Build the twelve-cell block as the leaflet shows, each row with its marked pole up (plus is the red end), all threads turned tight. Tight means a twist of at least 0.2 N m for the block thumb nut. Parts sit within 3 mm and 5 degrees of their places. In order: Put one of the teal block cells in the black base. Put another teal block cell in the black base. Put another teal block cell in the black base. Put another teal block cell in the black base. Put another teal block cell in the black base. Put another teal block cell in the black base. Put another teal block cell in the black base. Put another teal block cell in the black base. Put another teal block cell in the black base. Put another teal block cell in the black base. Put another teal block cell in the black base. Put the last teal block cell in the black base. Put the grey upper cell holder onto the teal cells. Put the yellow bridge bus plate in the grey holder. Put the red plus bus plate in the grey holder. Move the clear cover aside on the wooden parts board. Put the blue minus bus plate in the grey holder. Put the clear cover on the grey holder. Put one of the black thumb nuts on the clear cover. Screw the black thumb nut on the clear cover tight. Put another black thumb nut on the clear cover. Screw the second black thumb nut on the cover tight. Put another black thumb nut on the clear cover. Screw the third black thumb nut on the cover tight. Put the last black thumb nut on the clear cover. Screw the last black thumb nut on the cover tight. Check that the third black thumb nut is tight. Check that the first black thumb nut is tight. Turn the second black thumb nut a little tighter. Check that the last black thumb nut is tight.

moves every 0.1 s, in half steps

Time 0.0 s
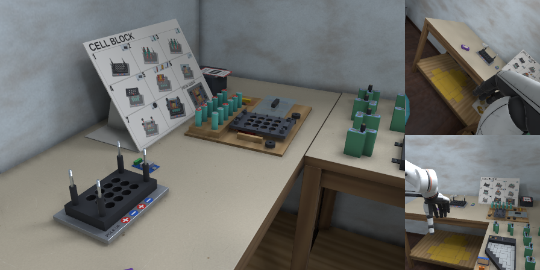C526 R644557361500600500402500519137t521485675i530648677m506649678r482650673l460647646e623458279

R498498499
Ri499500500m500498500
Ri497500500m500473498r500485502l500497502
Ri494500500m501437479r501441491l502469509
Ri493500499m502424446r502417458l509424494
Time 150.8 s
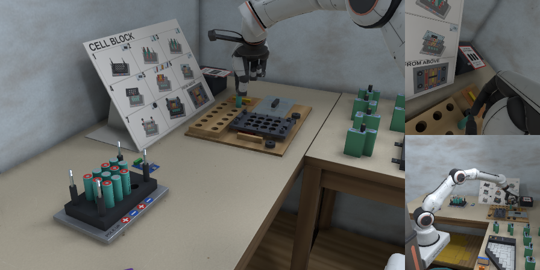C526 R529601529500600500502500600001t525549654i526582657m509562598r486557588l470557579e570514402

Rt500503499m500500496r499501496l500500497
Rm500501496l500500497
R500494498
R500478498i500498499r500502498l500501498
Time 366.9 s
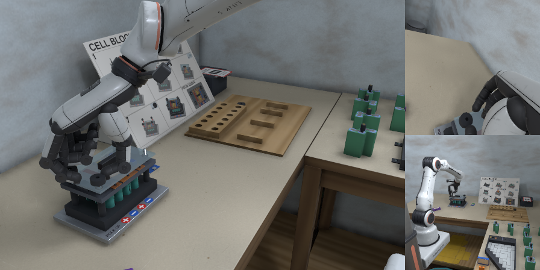C526 R452593393500599487403497474017t522539655i524592656m509562605r486557594l470555584e562492360

R506498446t503502500
R530500476t504504499
R555498512t503505499
R532496532t500501500
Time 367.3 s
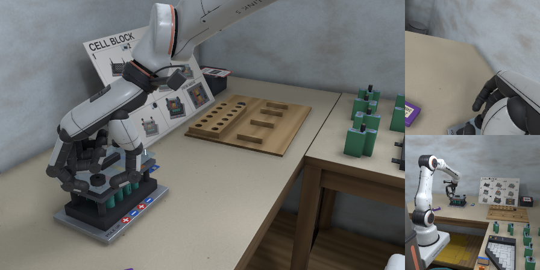C526 R458593388500599488403497474016t525540654i524593656m509562605r486557594l470555584e568489356

R493498538
R491500549i500497499
R499498550i500496499
R470498524i500494499
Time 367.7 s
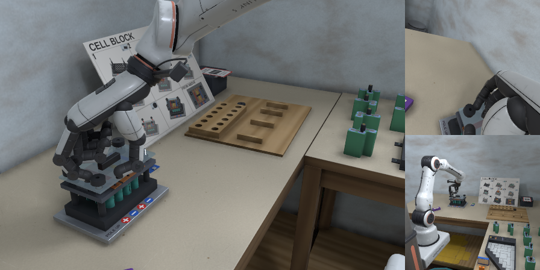C526 R457592395500599488404497474018t525541655i524597657m509562605r486557594l470555584e564491361

R444498492i500495499
R474500470i500499500
R517498459i500501500
R518494447
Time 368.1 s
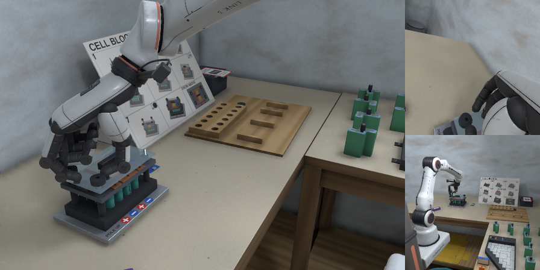C526 R452593393500599487403497474017t521539655i524592656m509562605r486557594l470555584e562492361

R506498446
R530500476t504505499
R555498512
R532496532t500501499
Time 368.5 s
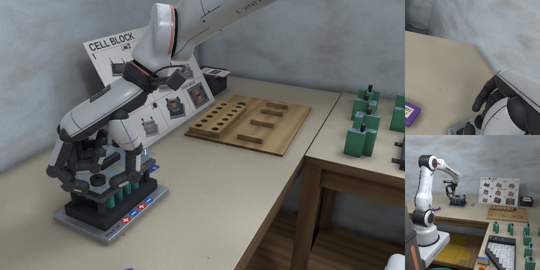C526 R458593388500599488403497474015t525541655i524593656m509562605r486557594l470555584e568489356

R490498533t499500500
R474500524
R481500509
Ri500498500
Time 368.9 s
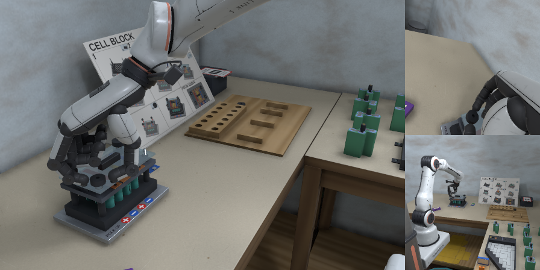C526 R455593392500599487404497474016t524541655i524593656m509562605r486557594l470555584e564491360

R498496498i500499500
hold
hold
R496498498
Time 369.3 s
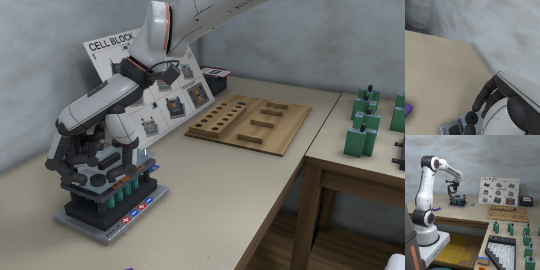C526 R454592392500599487403497474015t524541655i524592656m509562605r486557594l470555584e564491359

R491498491
R488498473
R491498457
R526500476
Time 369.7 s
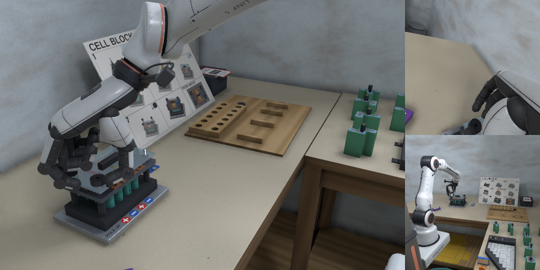C526 R452592387500599487403497474021t524536656i524592656m509562605r486557594l470555584e564490358

R558500508t501506498
R536498533t500502499
R493498538t499500500
R489500549t500499500i500499499
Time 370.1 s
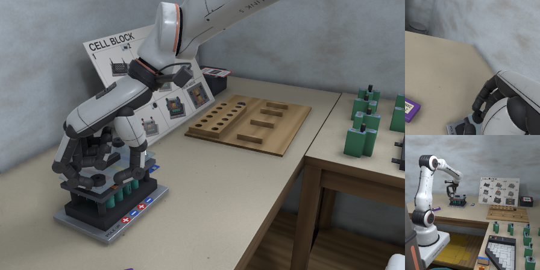C526 R457592390500599487404496474016t524541654i525595657m509562605r486557594l470555584e566490358

R500500552
R474498528i500496499
R444498496i500496499
R472500472i500499500
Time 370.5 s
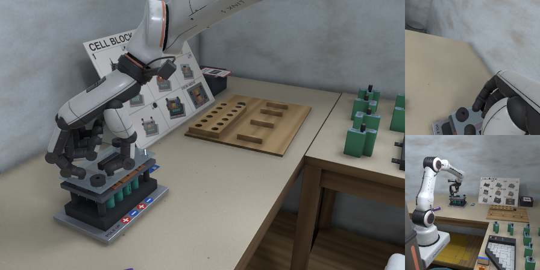C526 R451592396500599487403497474016t524540654i524592656m509562605r486557594l470555584e560493363

R515500459
R517494449i500501500
R504498446
R528500472t504506500
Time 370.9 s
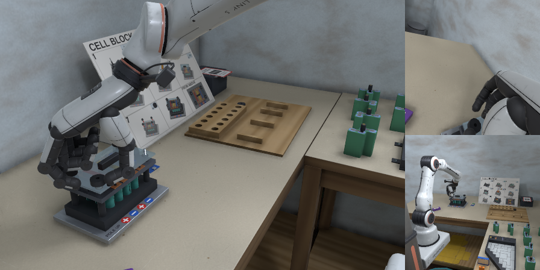C526 R452592387500599487403497474021t523535655i524593656m509562605r486557594l470555584e564490358

R558500508t503507499
R536498533t501503500
R493498538t499500500
R487498549
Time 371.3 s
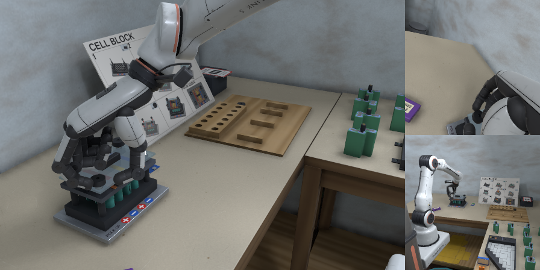C526 R457592390499599487404496474016t525542655i525595657m509562605r486557594l470555584e566490358

R501500550t499499500i500497499
R474500526i500496499
R444498496i500496499
R470498472i500499500
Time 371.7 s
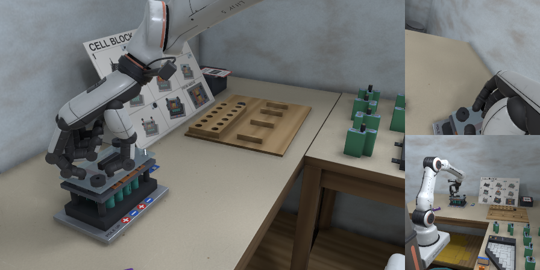C526 R451593396500599487403497474016t524540655i524592656m509562605r486557594l470555584e560493363

R515498461
R518496449i500501500
R504498444t504502500
R526500472
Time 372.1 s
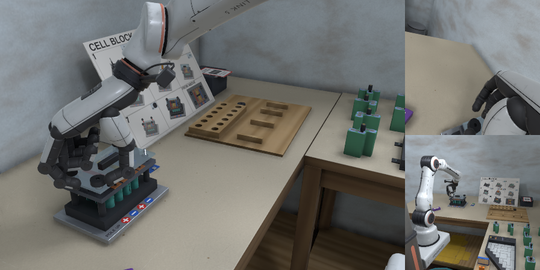C526 R452592387500599487403497474021t523535656i524593656m509562605r486557594l470555584e564490358

R556500508t503507498
R536498531t501502499
R495498538t499500500
R489498549
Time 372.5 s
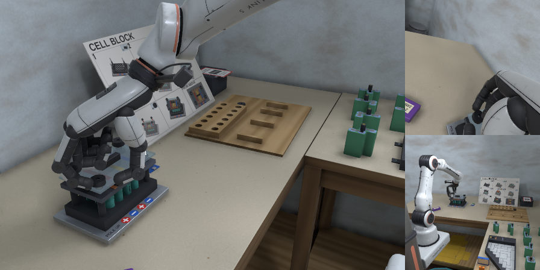C526 R457592390499599487404496474016t525541654i524595657m509562605r486557594l470555584e566490358

R498498552i500497499
R474498526i500495499
R444500494
R470500472i500499500
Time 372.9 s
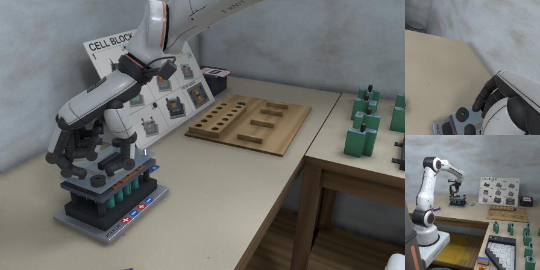C526 R451593396500599487403497474015t524541655i524592656m509562605r486557594l470555584e560493363

R516498465i500501500
R530494474t501500500
R521498487500496502500t503501499
R508500499500474500500t503501499
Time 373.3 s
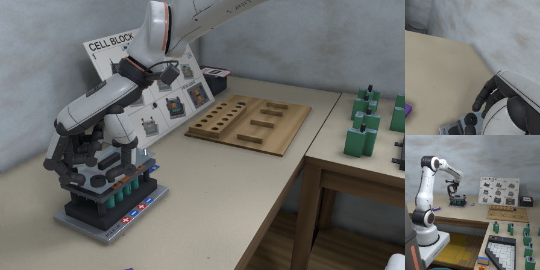C526 R454593392500599488404496473017t524540655i524593656m509562605r486557594l470555584e563491360

R500498500500448500500t501501500
R498500500500436500500
R500500500500436498500t499500500
R502498498498436498500
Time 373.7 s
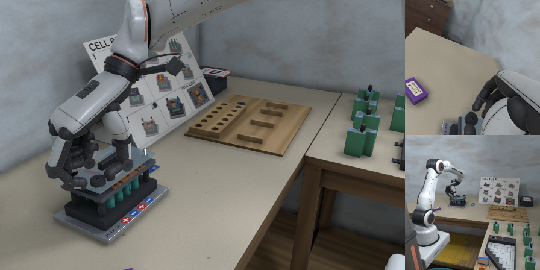C526 R454593392504599490424497435016t525541655i524593656m509562605r486557594l470555584e553498367

R500498498498436498500
R500500498498436498500
R500500498498440498500
R500500498498462498500
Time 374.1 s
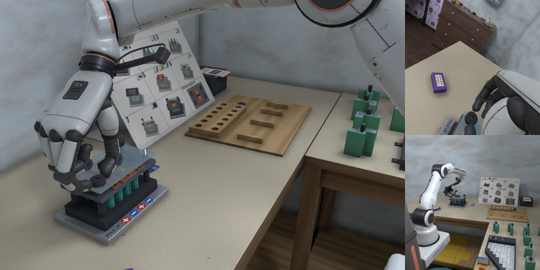C526 R454592391508599493462496408016t524540654i524593656m509562605r486557594l470555584e541509373

hold
hold
R502498500500500498500
hold
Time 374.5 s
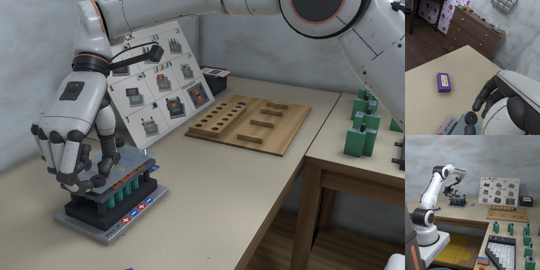C526 R454593391510599493467496406016t524540654i524593656m509562605r486557594l470555584e539511374

hold
R504502498t500502500i500498500
R506504498t500505500i500495500
hold
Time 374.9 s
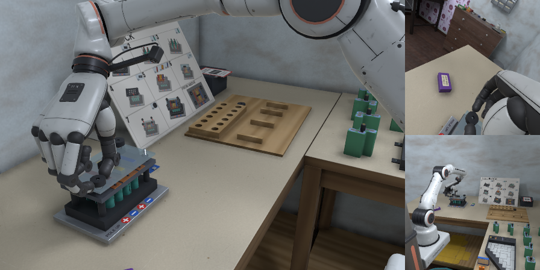C526 R454593391510599493467497406013t524542654i524591656m509562605r486557594l470555584e539511374

R502498500500502500500t500499500i501495500
R502498500500516500500t500497500i500495500
R502498500500530500500t500501499i500498499
R504498500500536502500t501509497i501492496m500500497r500500497l500501497
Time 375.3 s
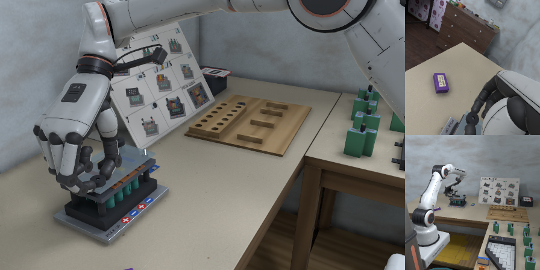C526 R454593391510599491457497410012t524542654i525587657m509562605r486557594l470555584e542508373

R504498502500536502500t502516494i503487493m500499495r500500496l501500496
R504496502500536502500t502517493i503486492r500500496l501501496
R504496500502538502500t502517493i503484492m500500495r500500496l501501496
R504496500502538502500m500500495r500500496
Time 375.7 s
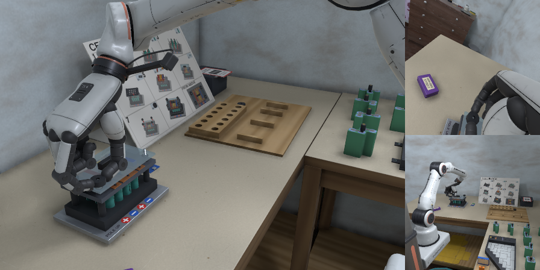C526 R454594391508599489434497425008t524545653i526586655m509561599r486557589l470557579e549501370

R504496500502538502500m500500496r500501496l500501497
R502496500500536502500t503517494i503484493m500500496r500501496l500501497
R502496500500536502500m500500496r499501496l500501497
R502496500502538502500m500500496r499501496l500501497
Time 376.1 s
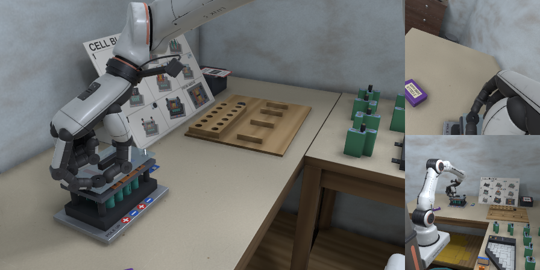C526 R454593391504599487416497446008t523545654i526586656m509562593r486558584l470558575e556496366

R504496500502538502500t503517493m500501497l500501497
R504496498502536502500m500502498r500502498l500501498
R502498498502536500500
R502498498502536500500m500501498r500502498
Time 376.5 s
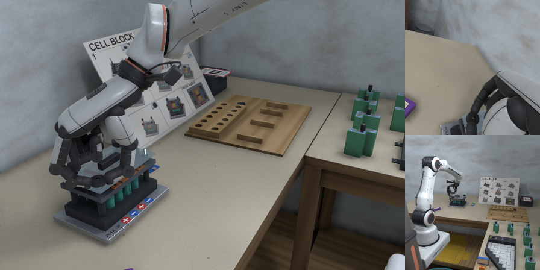C526 R454593392501599487404497472009t523545654i526586656m509563590r486560580l469559573e563491360

R502496498502538502500
R502496498502538502500
R502496498502536500500
R502496498502528500500
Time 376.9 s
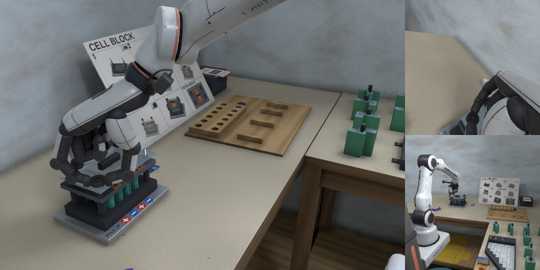C526 R454593392497599487400497496009t523545654i526586656m509564589r486560579l469559572e569488355

R502496498502522500500
R502496498500520500500
R500498498500516500500
R500498498502510500500
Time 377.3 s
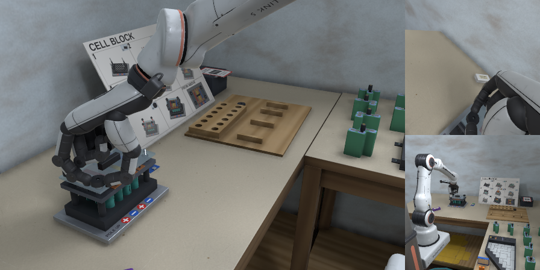C526 R455593392495599488401497513009t523545654i526586656m509564589r486560579l469559572e571487352

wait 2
Rt504513495i502488495
Rt501504498i500496498
Rt500499500i500501500
Rt500499500
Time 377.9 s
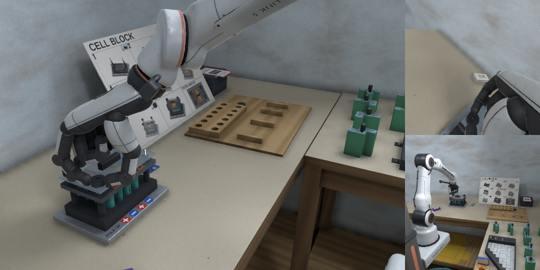C526 R454593392495599489401497516011t522543654i526586656m509564589r486560579l469559572e572487352

Rt500499500i500502500
Rt501499500i500502500
Rt500496500i499504499
R502498500
Ri500502500
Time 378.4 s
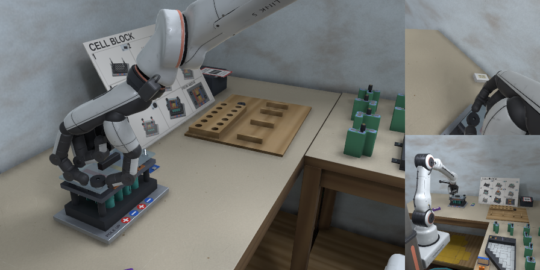C526 R454593391495599489401497516017t522539654i525591656m509564589r486560579l469559572e572487352

Rt501501500i500502501m500499507r500497504l500499502
Ri499502501m500497510r500497509l501497508
Rt502502500m500497511r500497509l500498505
Rm499500509r500499504l501497505
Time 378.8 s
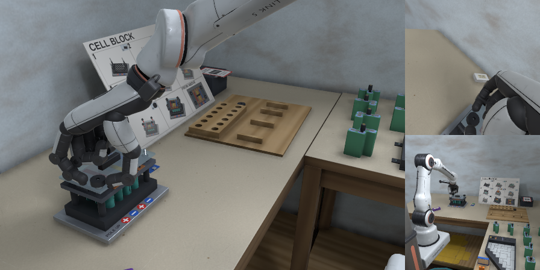C526 R454593391495599489401497516016t523540654i524593657m509561599r486557588l469557578e572487352

Rr500500503l501498504
R502498500500496500500m500501504r500500503
R502496500500474500500l501500503
R502494500500452500500r500500503
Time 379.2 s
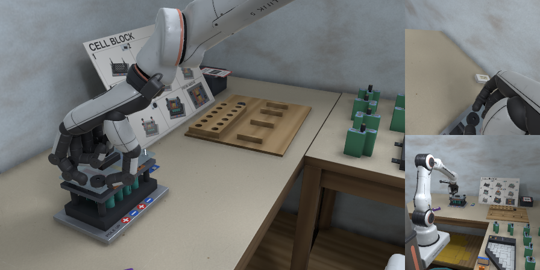C526 R454593391496599489400497507016t524540654i524593657m509561605r486557591l470555582e571487353

R500494502498442500500l500501502
R500496500498438500500
R500498500498438500500
R500500500498440500500
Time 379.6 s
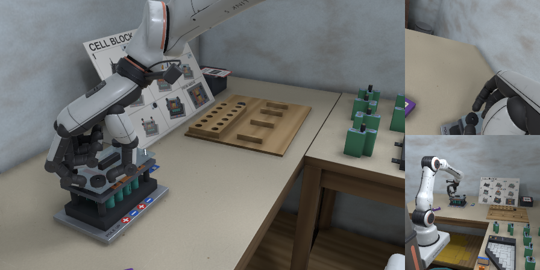C526 R454592391501599489407497463016t524540654i524593657m509561605r486557593l470556584e562492361

R500500500498438500500
R500500498498438500500
R500498498498440498500
R502498498498440498500
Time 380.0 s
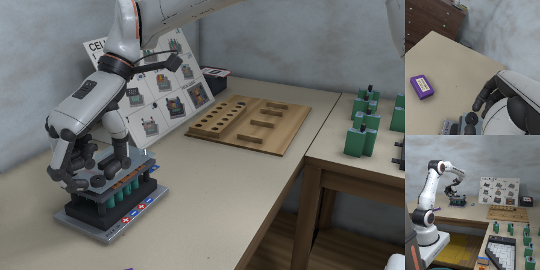C526 R454593391505599490430497429016t524540654i524593657m509561605r486557593l470556584e550500369

R502502498498438498500
R500504498498442498500
R500502498498466496500
R502500498498488496500
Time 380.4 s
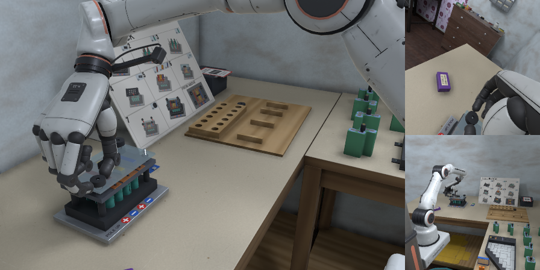C526 R454593391509599493467497406016t524540654i524593657m509561605r486557593l470556584e540510374

hold
hold
R502498498t500502500i500497500
R504498496t500505500i501495500
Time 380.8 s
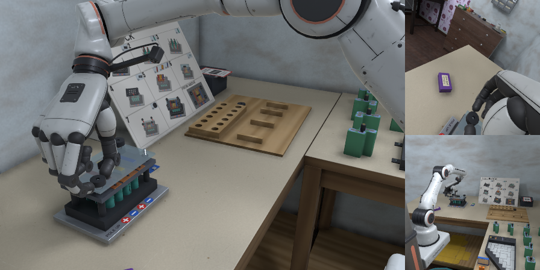C526 R454593391511599493467497406015t524541654i524593657m509561605r486557593l470556584e539511374

Ri501495500
R502498498500502500500t500498500i501495500
R502498500500512500500i500495500
R502500500500520502500t501499500i500499500
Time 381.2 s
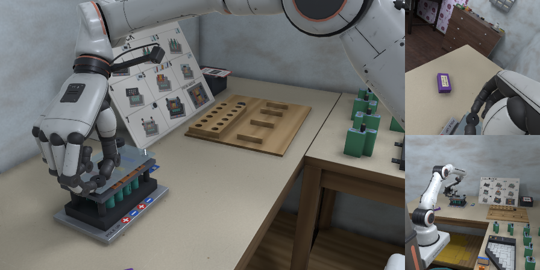C526 R455593391511599492464497407012t524541654i525587657m509561605r486557593l470556584e540510374

R504498500500524502500t501507498i501494497m500500498r500501498l500500499
R504498502500526500500t501514495i502489493m500500495r500500496l501500496
R502498502500528500500t502518493i503484491r500500496l501501496
R502496500502526502500m500500495r500500496l501501496
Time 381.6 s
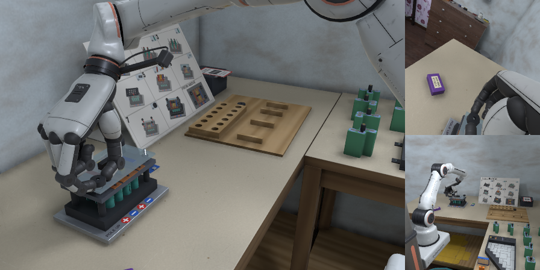C526 R455594391509599490446497416008t523544654i526585655m509561601r486557590l470556581e545505372

R502496500502526502500t503517494i503484493m500500495r500500496l501501496
R502496500500526502500r500501496
R502496502500526502500m500500496r499501496l500501497
R502496500500526502500t505517493m500500496r499501496l500501497
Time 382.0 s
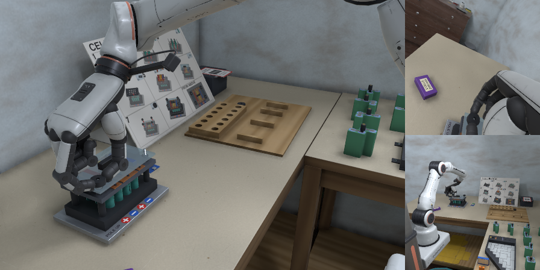C526 R455593391507599489431497428008t521544654i526585656m509562595r486558585l470557577e550500369

R502496500502526502500
R502498502500528500500t506517493m500501496r500501497l500501497
R502498502500528500500
R502496502502526502500
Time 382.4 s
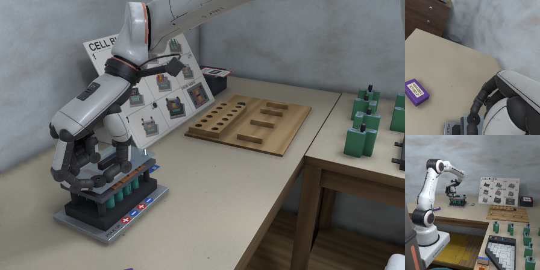C526 R455593391505599488419497441008t521544654i527585656m509562591r486558581l469559574e555496366

R502496500502520502500t507517493m500502499r499502499l500501499
R502498500500512500500
R502498502500510500500
R500496504502510502500r500502499
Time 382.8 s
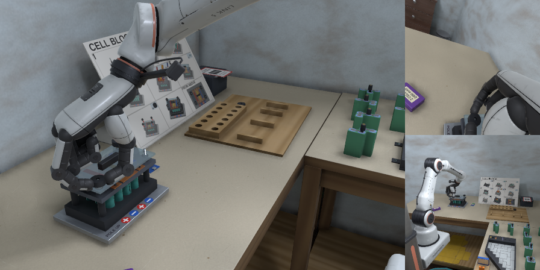C526 R455593390503599487412497452009t524544654i527584656m509564589r485560580l469560572e558494364

R500496504502510502500
R500496504500508500500
R500496504500508500500
R502496504500510500500
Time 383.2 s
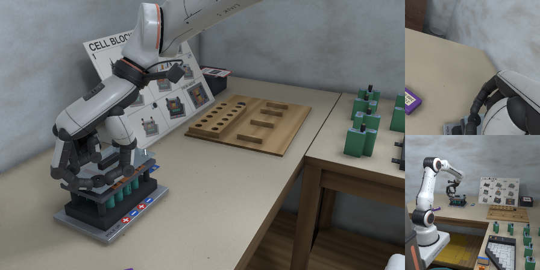C526 R455593390502599487409496458009t524544654i527584656m509564589r486561579l469560572e560493362

R502496504500510500500
R500496506500510500500
R500496506500510500500
R500496506502510500500
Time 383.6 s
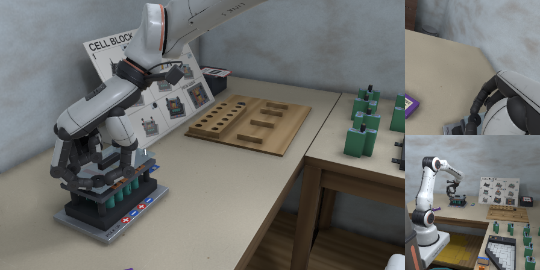C526 R455593390501599487407496463008t524545654i527584656m509564589r486561579l469560572e562492361

R500496506502510500500
R500496506500510500500
R500498506500510500500
R502498500500498500500
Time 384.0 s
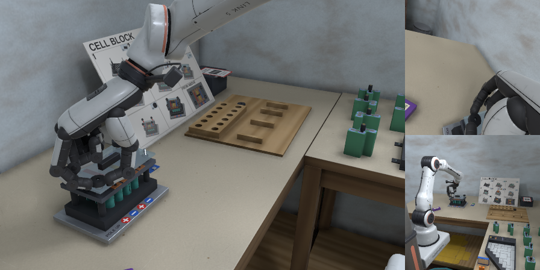C526 R455593390501599487404497471008t523545654i527584656m509564589r486561579l469560572e563491360

hold
Rt506517493
hold
hold
R502498504500506500500
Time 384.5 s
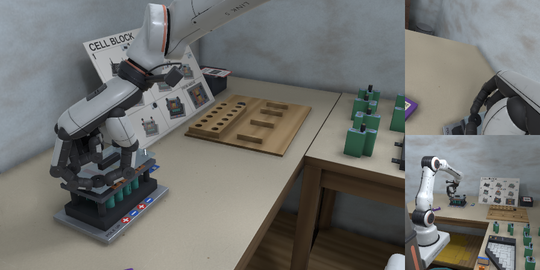C526 R455593390501599487405497468008t524545654i527584656m509564589r486561579l469560572e563491360

R501496508500512500500
R502496506500514500500
R502496506502514500500
R502496506502514500500
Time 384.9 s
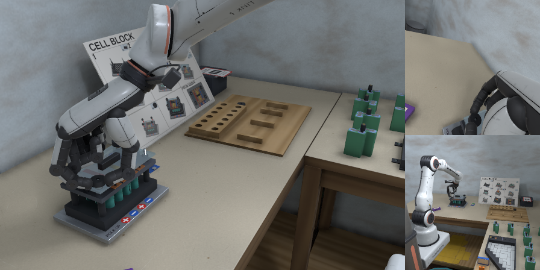C526 R455593390500599487403497475008t523545654i527584656m509564589r486561579l469560572e565490358

R502496506500514502500
R502496506500512502500
hold
R501496510500504500500
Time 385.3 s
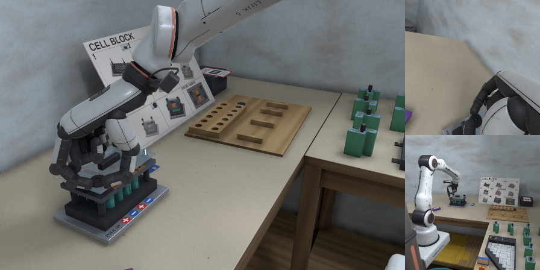C526 R455593390498599487401496484005t528547653i527583656m509564589r486561579l469560572e566489357

R501496510500506500500
hold
R501496510500504500500
Rt501513495
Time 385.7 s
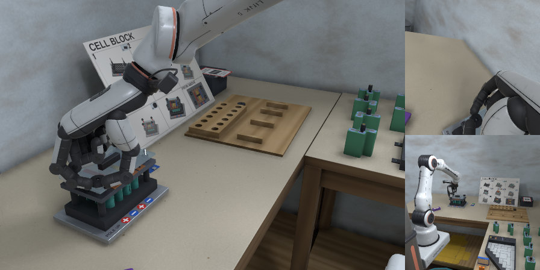C526 R455593390498599487401496487005t528548653i527583656m509564589r486561579l469560572e567489356

hold
hold
R502498502
hold
hold
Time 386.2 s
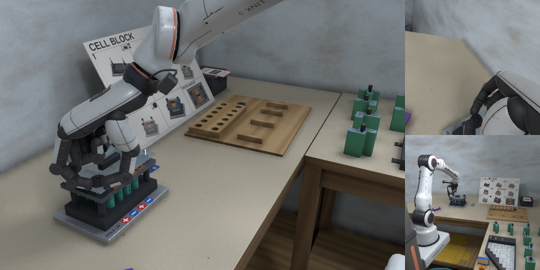C526 R455593389498599488401496487005t528548653i527583656m509564589r486561579l469560572e567489356

hold
R502498500
hold
Rt501516494i502484493
hold
R502498500
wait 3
Rt502513495i502488494
Rt501505498i501495498
